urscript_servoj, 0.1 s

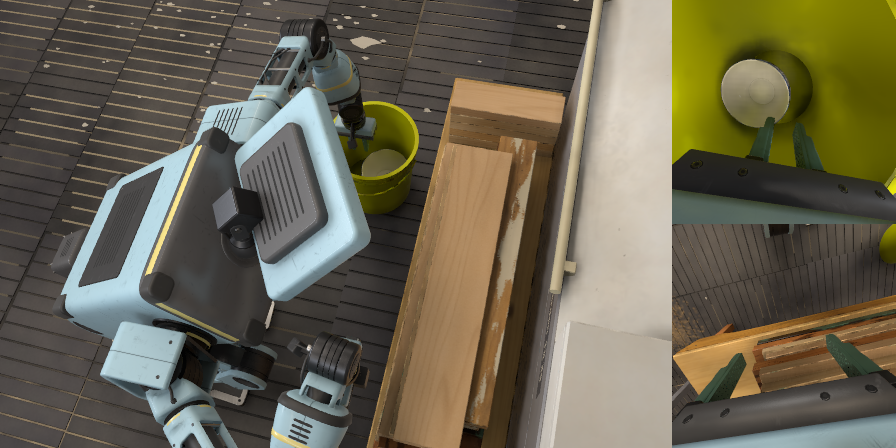R joints 145 46 -68 123 -69 106 -99, 470 -182 705, 0 6 -100, 0 100 6, 110. L joints 72 87 -100 84 112 -10 67, 255 627 209, 7 -1 -100, -100 3 -7, 27. Torso joints 28. Camera 670 -486 2056, -20 41 -89, 96 26 -10
servoj([2.5381, 0.8066, -1.1921, 2.1498, -1.2096, 1.8503, -1.7208]) # right
rq_move(0) # right
servoj([1.2492, 1.5227, -1.7483, 1.4696, 1.9538, -0.1788, 1.1671]) # left
rq_move(193) # left
set_torso([0.028])

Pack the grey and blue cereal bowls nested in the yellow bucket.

servoj([1.2693, 1.6710, -1.7223, 1.6205, 1.8977, -0.1999, 1.2007]) # left
rq_move(185) # left
